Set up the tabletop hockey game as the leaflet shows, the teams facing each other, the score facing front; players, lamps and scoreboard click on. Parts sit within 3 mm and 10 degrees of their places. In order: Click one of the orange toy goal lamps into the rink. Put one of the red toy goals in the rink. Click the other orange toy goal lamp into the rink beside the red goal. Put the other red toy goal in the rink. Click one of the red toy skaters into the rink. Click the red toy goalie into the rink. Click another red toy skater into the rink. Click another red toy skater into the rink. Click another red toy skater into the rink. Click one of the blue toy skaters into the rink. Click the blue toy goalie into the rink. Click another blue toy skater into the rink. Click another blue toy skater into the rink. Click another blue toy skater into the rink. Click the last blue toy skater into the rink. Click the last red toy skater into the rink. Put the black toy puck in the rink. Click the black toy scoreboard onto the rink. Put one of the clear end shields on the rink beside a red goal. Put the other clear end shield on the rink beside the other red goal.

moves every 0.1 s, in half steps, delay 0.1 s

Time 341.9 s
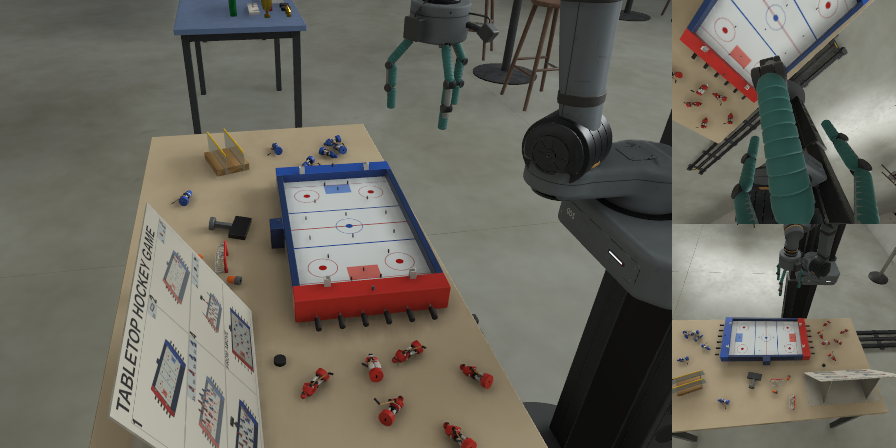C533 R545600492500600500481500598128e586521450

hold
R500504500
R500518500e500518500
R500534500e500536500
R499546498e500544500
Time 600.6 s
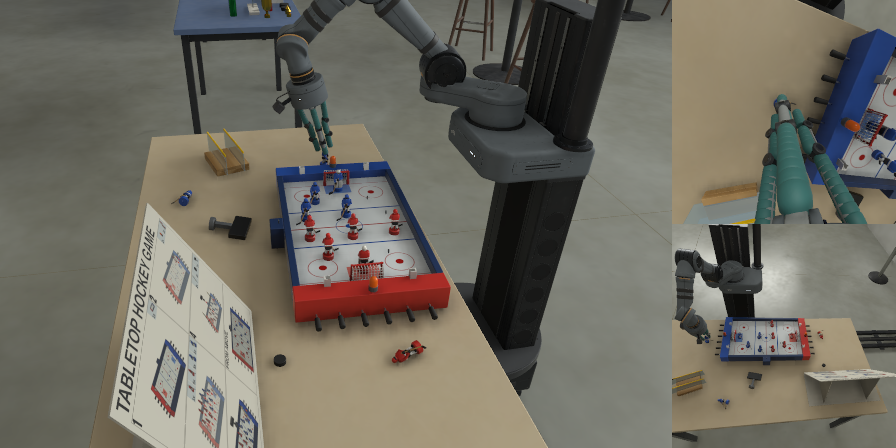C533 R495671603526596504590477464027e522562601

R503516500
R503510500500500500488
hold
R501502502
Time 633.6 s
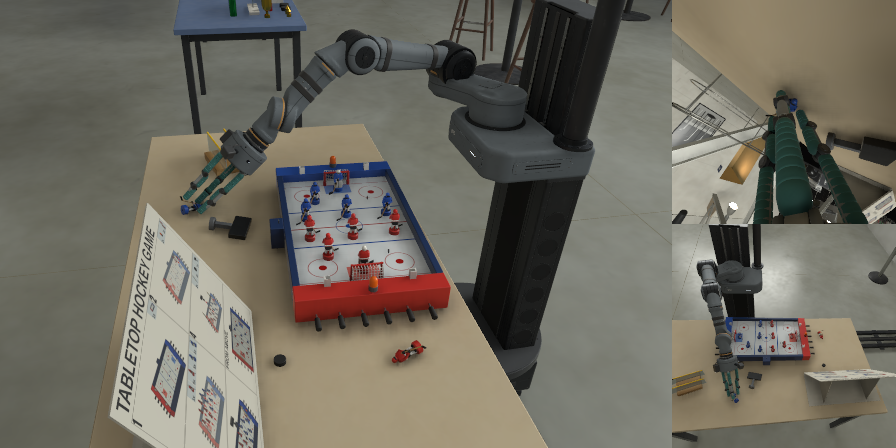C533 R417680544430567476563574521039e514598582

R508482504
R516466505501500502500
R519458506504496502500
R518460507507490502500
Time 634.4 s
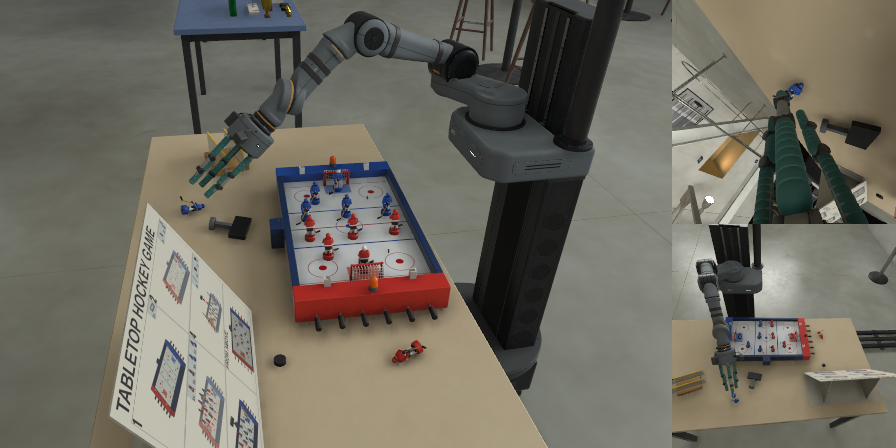C533 R422669545429566474555574539039e519588585

R504490502523472510500
R502490503521472512500
R502490503521472512500
R505490504521472512500
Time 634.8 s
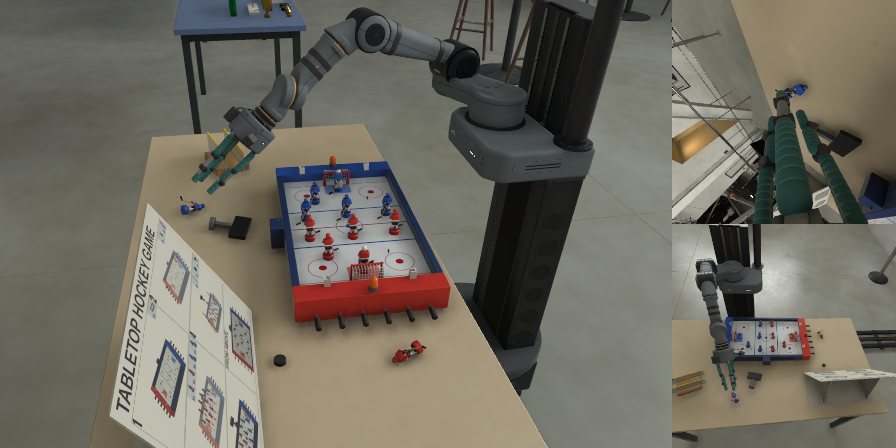C533 R423666546430565471538569562039e520587587

R504490502521474512500
R502490503521474512500
R504490502521472512500
R504492505522472513500
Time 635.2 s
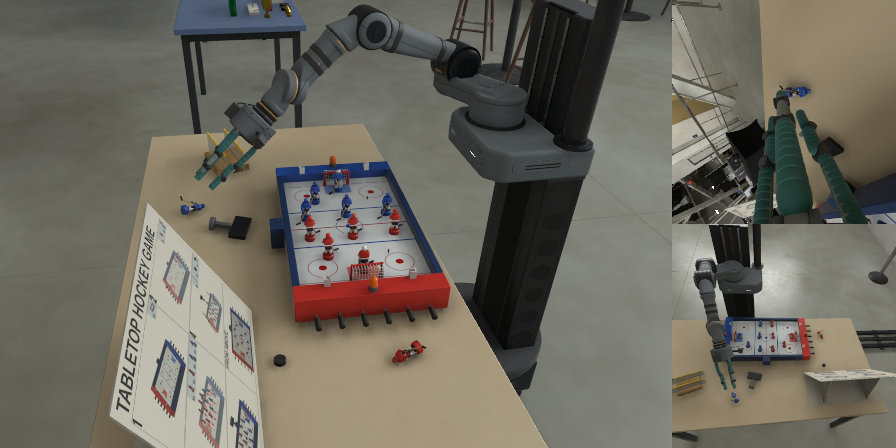C533 R424664547431565467518559578039e521586590

R504490505521472514500
R502492506521474514500
R499496506521474514500
R498500504521472514500
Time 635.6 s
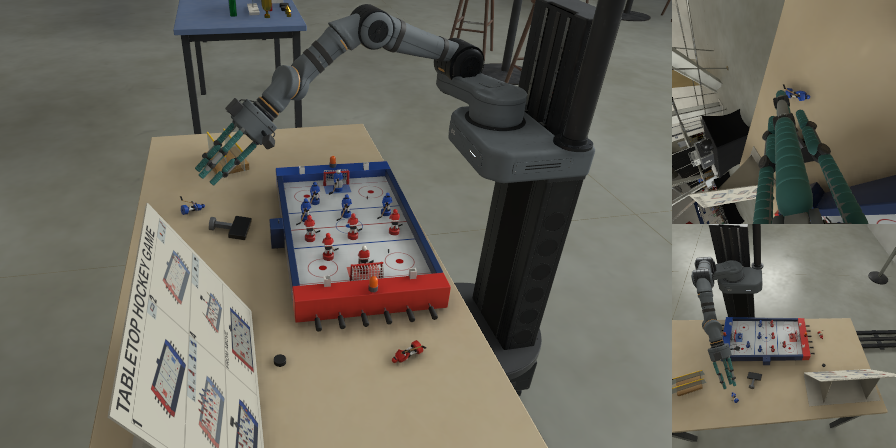C533 R424662548432564464495546589039e523586592

R496502505519474516500
R495504504519474516500
R495508504519474516500
R496510501519472516500
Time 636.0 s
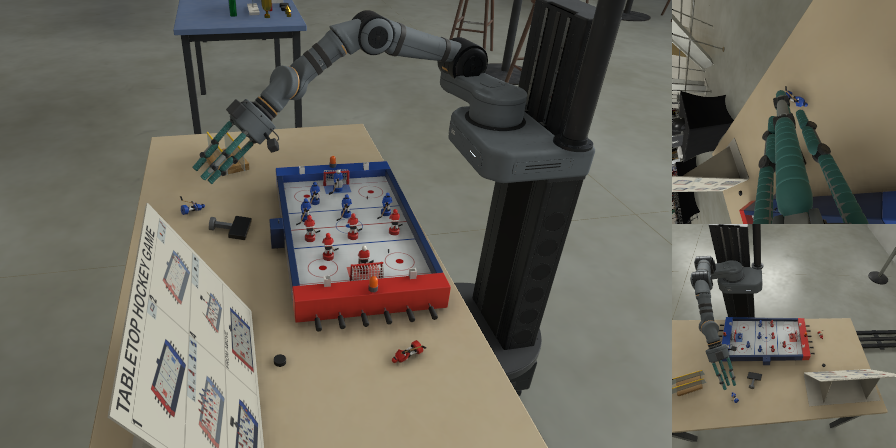C533 R423663549433562460473529592039e523590595

R494508499519474518500
R494508499519474518500e499526508
R496510498519474518500
R494510499519474518500
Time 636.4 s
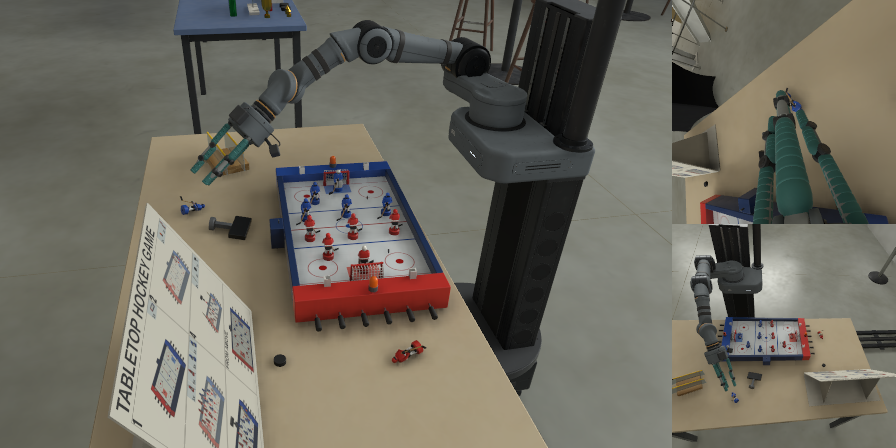C533 R422665548434560456452510587039e523596597

R496510498519474518500
R496508498519476518500
R496510495519476518500
R496510495520474520500
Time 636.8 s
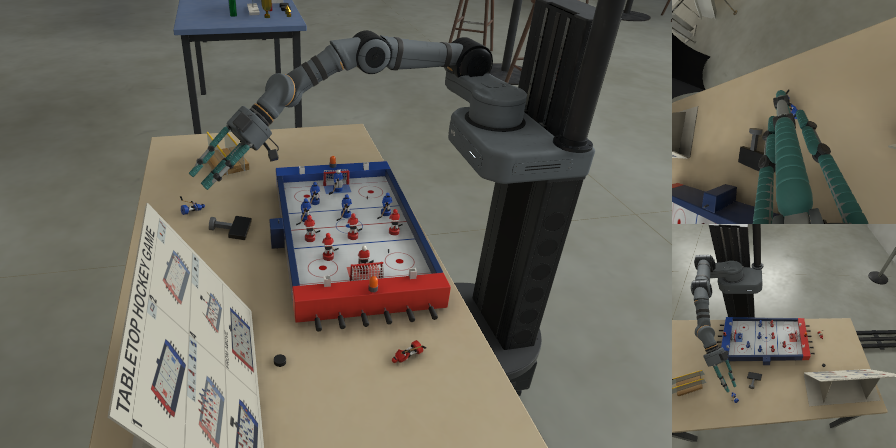C533 R421667548434559453436490576039e523603599

R496510498518474521500
R496510498518476521500
R495510496517478520500
R496512495515480516500
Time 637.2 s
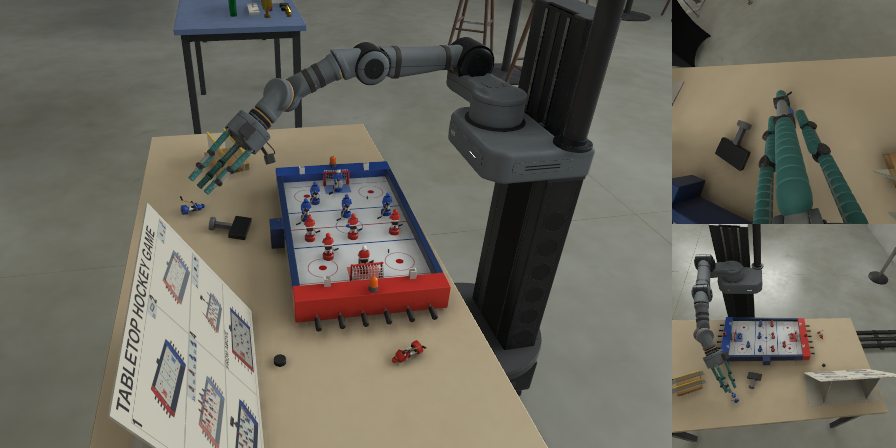C533 R421669547435557449426469559039e523611600

R496510498511486512500
R498508497506490508500
R499504498504494505500
hold
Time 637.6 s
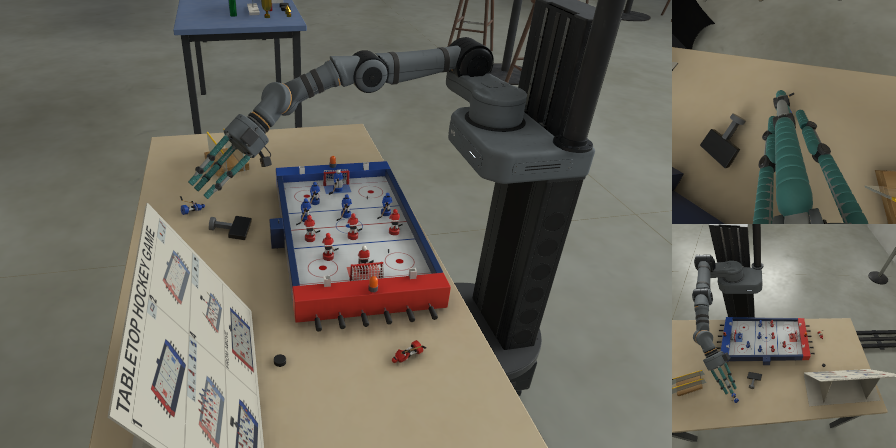C533 R420671547436556447423459549039e522616601

hold
R500500500
R499502498
R495516494499502498500
R490528490499504498500
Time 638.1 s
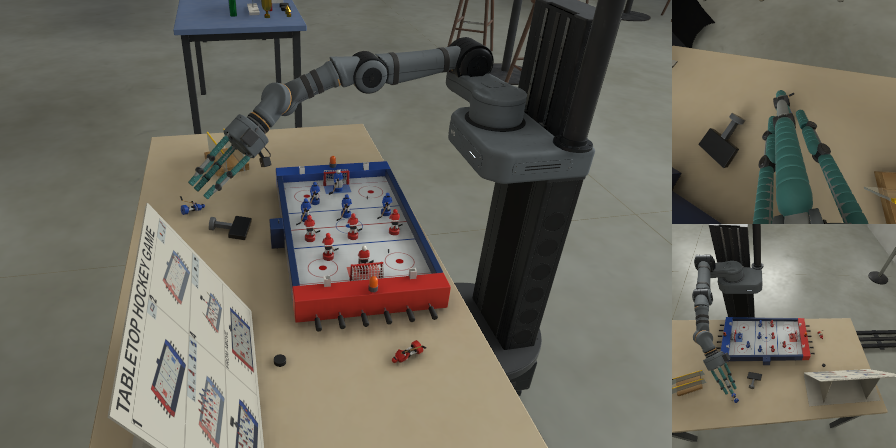C533 R420671547436556447423458548039e522617601

R488534487
R488530487
R491522492
R492512493500500500485
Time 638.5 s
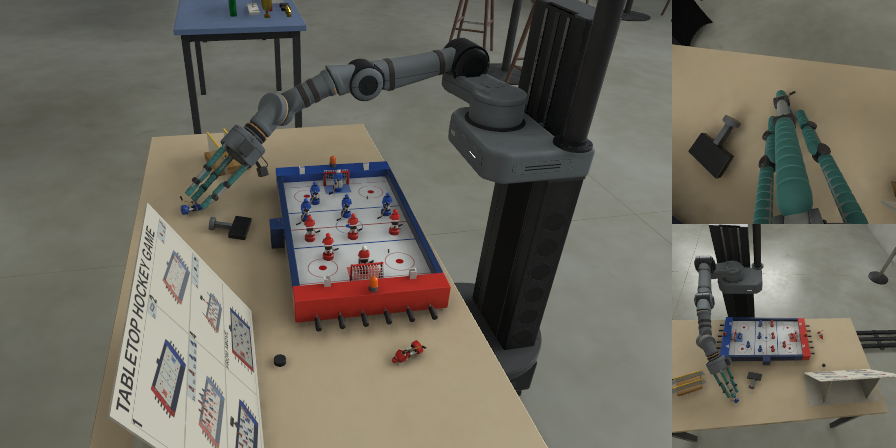C533 R417678544436556448423459550039e519621599

hold
R498502497
hold
hold
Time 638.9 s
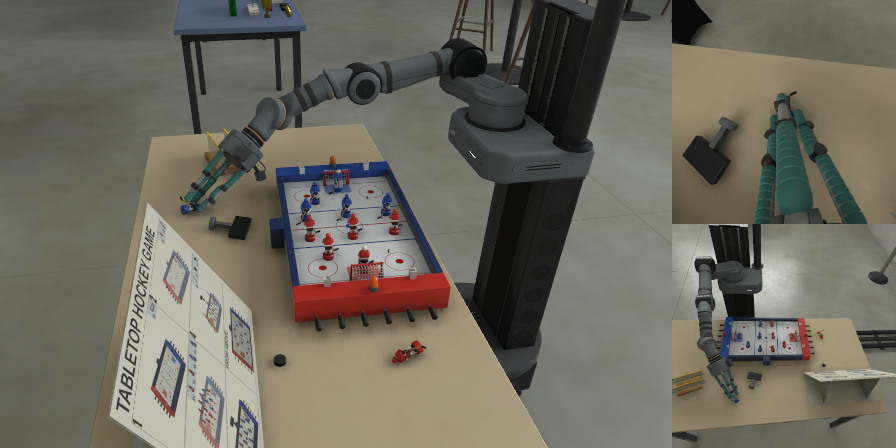C533 R416680543436556448423459550031e518623598

hold
R501500502501500502492
hold
R500496500
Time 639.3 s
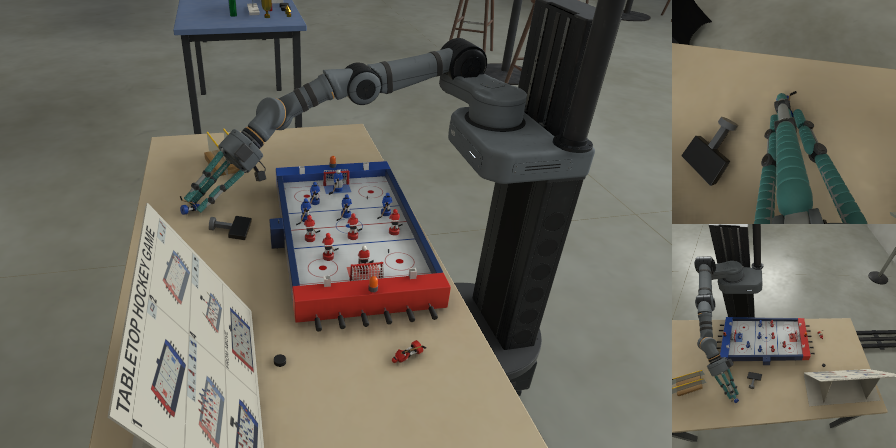C533 R416680543436556448424459550030e518623598

R499484498
R500470500
R501468502
R500474500
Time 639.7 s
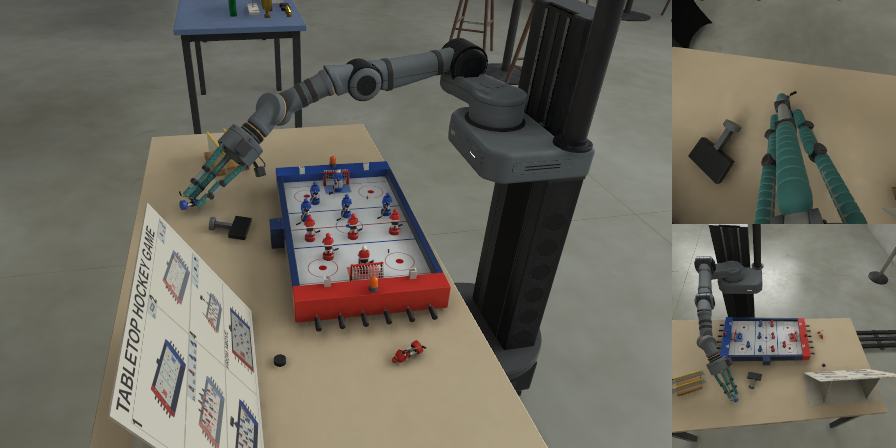C533 R416675543435556448424458550030e519620598

R500486500499500498500
hold
R500500500
hold
R502496499
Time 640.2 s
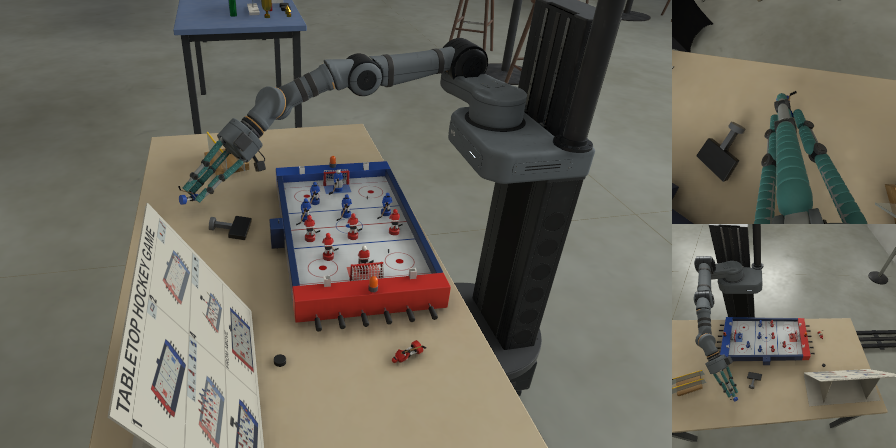C533 R416673543436556448424459550030e519617598

R512476499509498498500
R523454500516494495500
R537446499524490489500
R547452499529488486500
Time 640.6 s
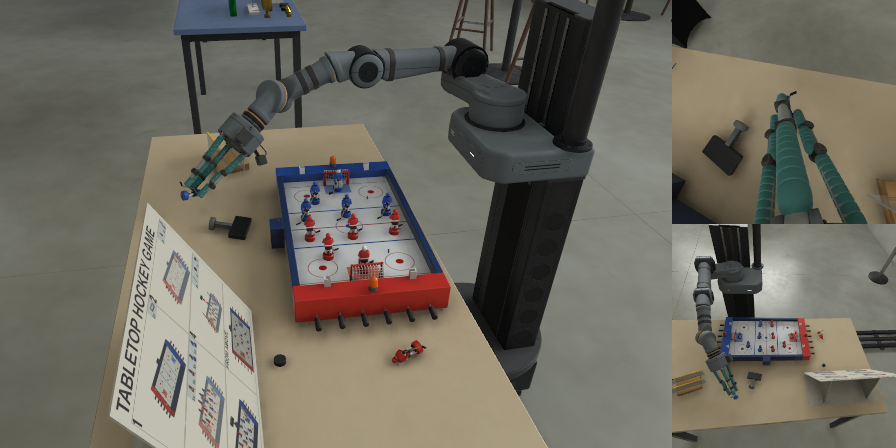C533 R419668543437560450422457546030e519609597

R554460499532488486500
R560464500533488487500
R566470498535488486500
R569476498534488485500
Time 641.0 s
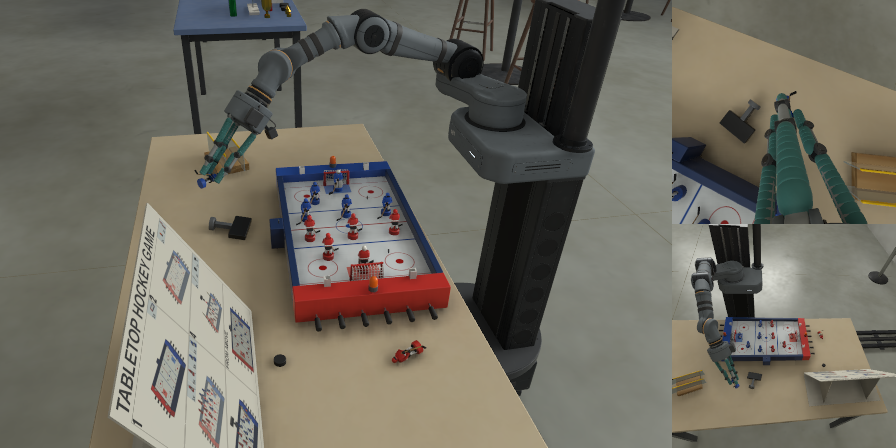C533 R430658542448575459415457529030e521586593

R568480501534488485500
R570482500533488487500
R570484500533490487500
R572488499535488486500
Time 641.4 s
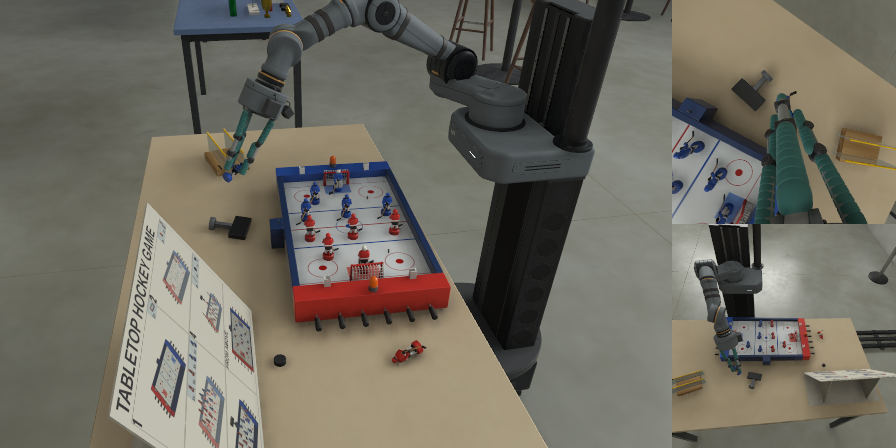C533 R445653542459587473409461511030e526573586

R573490500534488485500
R573492500532490486500
R573492500533488487500
R574494499535488486500
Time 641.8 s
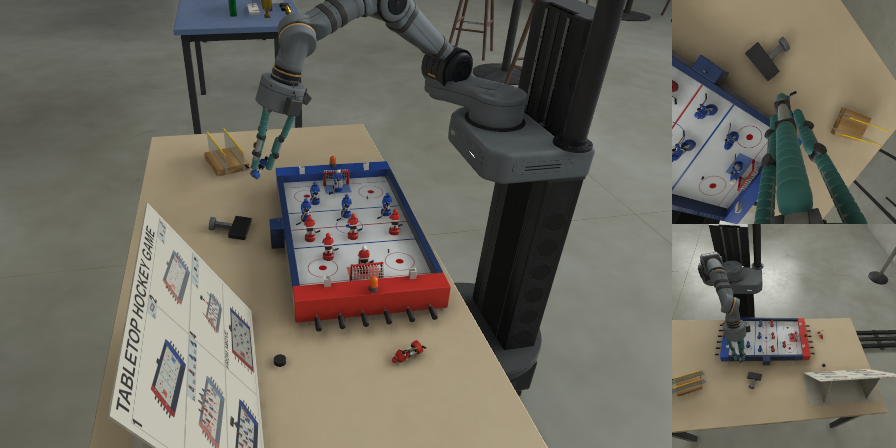C533 R460650541470595492405470495030e530567579

R574496499535488486500
R574498499533488487500
R574500499532488486500
R574502499534488485500
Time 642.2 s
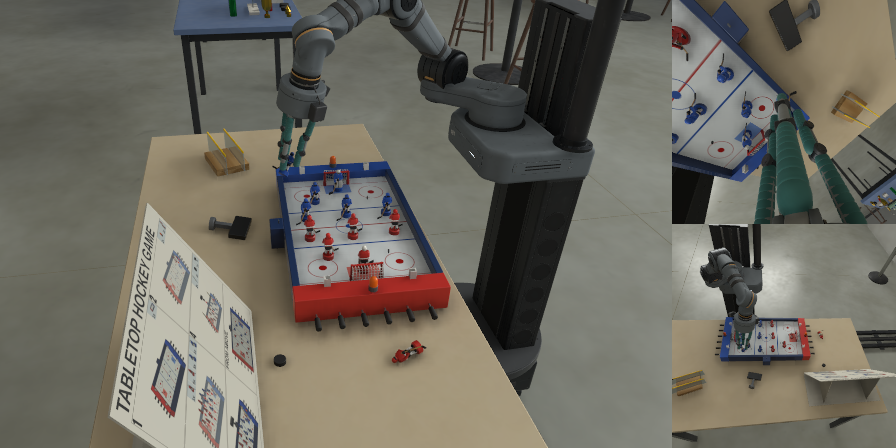C533 R476649540479597512404482480030e534563569

R572502499535488486500
R573504500533488487500
R574506499533488487500
R574508499533488487500
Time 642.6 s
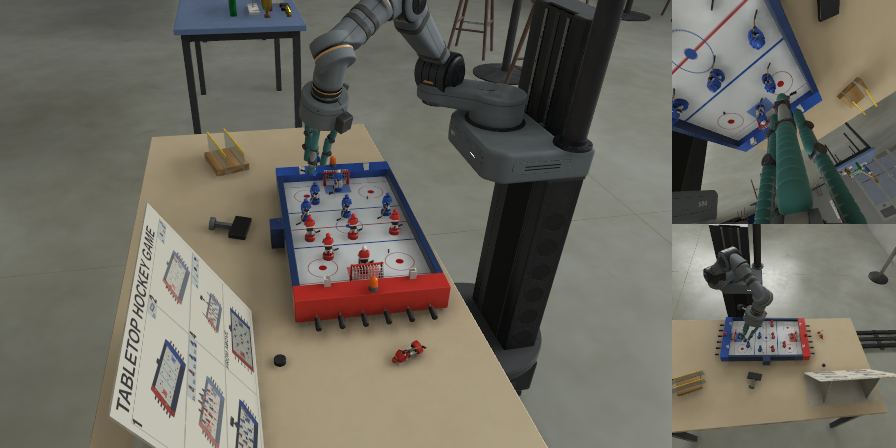C533 R491650539487593533405498469030e537563559

R572512499533488487500e517524442
R570516500532490486500e514528442
R567520499532490486500
R563526497532488486500
